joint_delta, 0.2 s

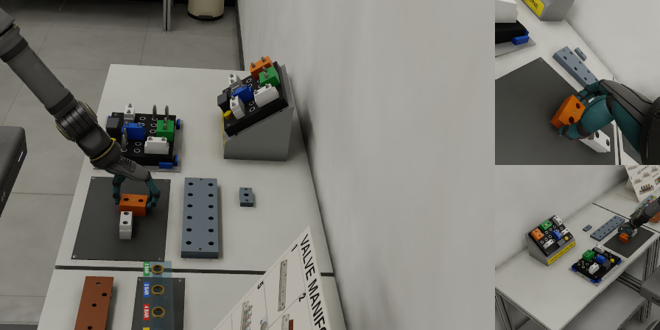R joints 51 15 36 131 46 0 -61, 456 -78 26, 0 0 -100, 100 -7 0, 52, tips 13 5 105, 18 69 105, 4 70 105. Torso joints 525. Base. Camera 568 -1222 880, 8 83 -55, 100 -5 8

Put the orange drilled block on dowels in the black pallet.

R493496493499502504501483t501513499i500492500m500496500 B500500500
